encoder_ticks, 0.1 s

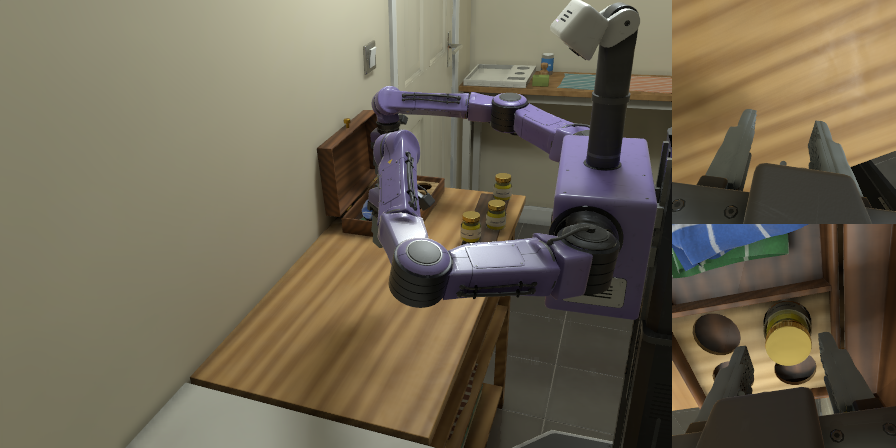R joints 100 50 80 54 -47 -112 -47, 614 -455 901, 0 0 -100, 100 -5 0, 60. L joints 94 37 104 109 -47 -119 76, 464 72 971, 13 -10 -99, -61 -80 0, 49. Torso joints 649. Base. Camera 104 1284 1642, 33 -83 -45, -94 -34 -7
3184,2614,2962,2664,1510,774,1515,60,3122,2463,3229,3288,1518,694,2912,49,649,0,0,2048

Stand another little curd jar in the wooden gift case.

3235,2710,2946,2802,1530,737,1576,60,3123,2463,3228,3287,1519,693,2913,49,649,0,0,2048
